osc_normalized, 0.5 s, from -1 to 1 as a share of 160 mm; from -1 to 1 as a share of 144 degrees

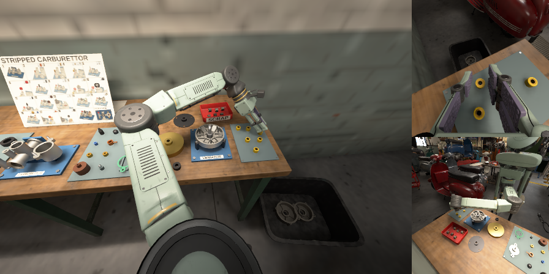R 689 -288 58, -35 -61 -71, -87 50 0, 28. Base. Head -5 46. Camera 236 -7 483, 69 -6 -72, -9 -100 0

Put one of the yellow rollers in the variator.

[0.003, 0.006, -0.138, 0.000, 0.000, 0.000, 0.73, 0.000, 0.000, 0.000, 0.000, 0.000]
